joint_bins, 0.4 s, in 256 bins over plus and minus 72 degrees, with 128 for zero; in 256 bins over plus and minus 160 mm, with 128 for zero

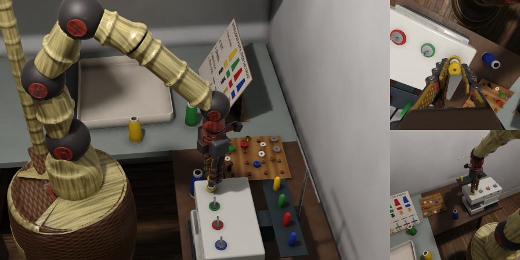R joints 31 -8 31 112 1 45 143, 393 -209 275, 0 1 -100, -11 99 1, 24. Torso joints 253. Base. Camera -168 -1185 1521, 33 65 -69, 89 -46 0

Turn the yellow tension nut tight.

128 128 128 128 129 128 161 41 128 128 128 128
